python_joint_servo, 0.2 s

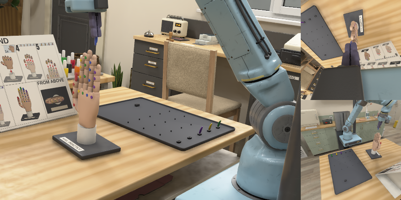R joints -40 30 -41 75 -18 115 152, 537 147 333, -20 0 -98, 16 99 -3, 1. Torso joints 502. Base. Camera -269 901 466, 60 -75 -27, -76 -64 10
arm.servo_j([-0.704, 0.522, -0.711, 1.307, -0.319, 1.999, 2.655])
arm.gripper.move(0.001)
torso.move(0.502)
base.move(0.000, 0.000, 0.000)

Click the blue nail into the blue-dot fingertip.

arm.servo_j([-0.712, 0.550, -0.718, 1.321, -0.282, 1.962, 2.694])
arm.gripper.move(0.000)
